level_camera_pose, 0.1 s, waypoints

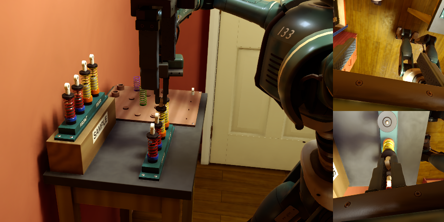R -10 406 929, -1 100 1, 100 1 4, 9. L -7 159 479, 0 100 0, 19 0 98, 110. Base. Camera 547, 1 43 90, 100 -1 0
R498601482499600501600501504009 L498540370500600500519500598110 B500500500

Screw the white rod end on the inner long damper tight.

R498601482500600501598501478001 B501501500
